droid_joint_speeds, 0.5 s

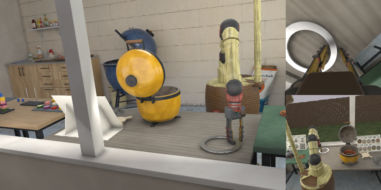R joints -35 39 29 69 0 42 153, 589 390 21, 0 0 -100, -88 47 0, 46. Torso joints 193. Base. Camera 1833 1170 671, -62 -74 -25, -75 66 -11

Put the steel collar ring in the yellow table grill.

[0.00, 0.00, 0.00, 0.00, 0.01, 0.00, -0.02, 0.99, 0.000, 0.000, 0.000, 0.000]
